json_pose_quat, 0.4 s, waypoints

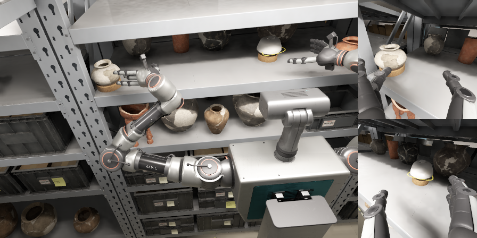R 465 -210 1655, 85 48 -20, 51 -84 17, 126, tips 0 -75 145, 23 74 147, 0 73 147, -23 73 147. L 426 505 1668, 89 43 -12, 43 -90 0, 112, tips 0 66 145, 23 -102 129, 0 -64 147, -23 -102 129. Base. Camera -476 343 2118, 77 1 -63, -5 -100 -8
{"right": {"position": [0.465, -0.210, 1.655], "rotation": [0.105, -0.728, -0.262, -0.625], "gripper": 0.126, "thumb": [0.000, -0.075, 0.145], "index": [0.023, 0.074, 0.147], "middle": [0.000, 0.073, 0.147], "ring": [-0.023, 0.073, 0.147]}, "left": {"position": [0.426, 0.505, 1.668], "rotation": [0.146, -0.730, -0.167, -0.646], "gripper": 0.112, "thumb": [0.000, 0.066, 0.145], "index": [0.023, -0.102, 0.129], "middle": [0.000, -0.064, 0.147], "ring": [-0.023, -0.102, 0.129]}, "base": [0.000, 0.000, 0.000]}

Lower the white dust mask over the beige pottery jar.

{"done": true}
